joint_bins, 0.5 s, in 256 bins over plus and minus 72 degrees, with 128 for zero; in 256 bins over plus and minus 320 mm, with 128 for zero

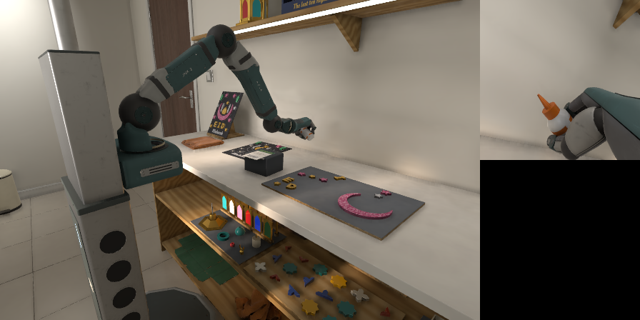R joints 10 47 102 -45 20, 762 -97 112, 66 9 -74, 71 -40 58, 7, tips 14 34 123, 20 55 124, 4 55 124. Torso joints 615. Base. Camera -206 -765 379, 61 72 -32, 76 -65 -2

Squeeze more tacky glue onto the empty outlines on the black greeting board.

140 140 111 132 195 0 128 128 128 128 128 128 128 128 128 128 128 128 128
